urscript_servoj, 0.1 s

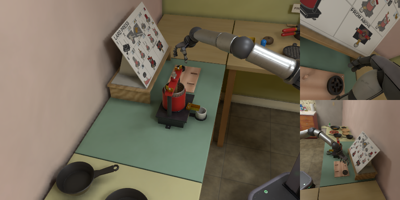R joints 121 39 -76 61 60 -39 -14, 291 -738 113, 0 0 -100, 15 -99 0, 72, tips 13 -3 105, 20 82 105, 5 81 105, -8 34 55. Torso joints 678. Base. Camera 1022 372 943, -33 -69 -65, -88 47 -5
servoj([2.1132, 0.6733, -1.3231, 1.0602, 1.0451, -0.6766, -0.2514])
rq_move(28)
set_thumb([0.013, -0.003, 0.105])
set_index([0.020, 0.082, 0.105])
set_middle([0.005, 0.081, 0.105])
set_ring([-0.008, 0.034, 0.055])
set_torso([0.678])
set_base([0.000, 0.000, 0.0000])

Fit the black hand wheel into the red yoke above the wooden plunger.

servoj([1.9214, 0.7828, -1.3166, 0.8839, 1.0284, -0.7075, 0.0370])
